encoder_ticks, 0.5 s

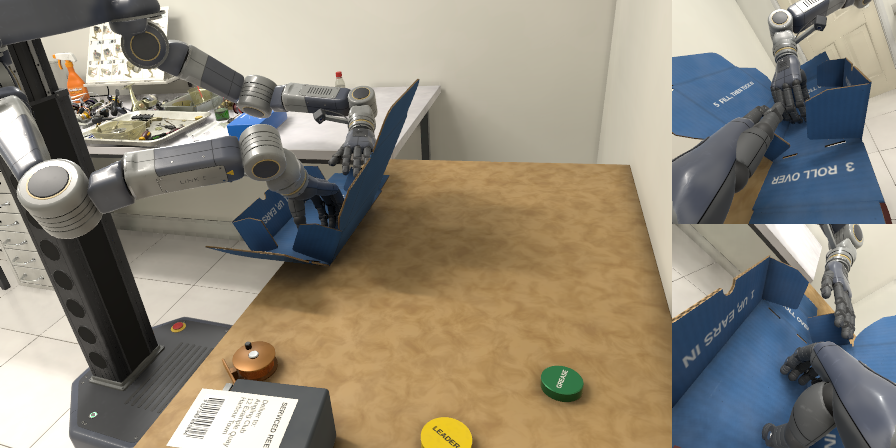R joints 20 65 -72 57 89 -64 -64, 581 -23 777, 12 1 -99, 3 100 2, 64, tips 14 6 123, 21 86 125, 4 85 125, -13 86 122, -27 88 109. L joints 42 56 -64 48 114 -74 -81, 579 170 784, 3 -48 -88, -34 82 -46, 30, tips 56 -104 75, 27 -143 97, 4 -154 102, -18 -145 97, -40 -123 85. Torso joints 486. Base. Camera 990 -797 1246, -38 80 -46, 92 37 -12
2274,2783,1227,2699,3063,1316,1317,64,14,6,123,21,86,125,4,85,125,-13,86,122,-27,88,109,2522,2680,1323,2595,3344,1206,1131,30,56,-104,75,27,-143,97,4,-154,102,-18,-145,97,-40,-123,85,486,0,0,2048

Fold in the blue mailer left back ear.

2273,2769,1228,2681,3068,1322,1293,61,15,10,125,21,84,126,4,85,125,-13,86,122,-27,88,109,2588,2640,1296,2687,3318,1216,1159,29,56,-104,75,27,-143,97,4,-154,102,-18,-144,99,-39,-123,85,485,0,0,2048
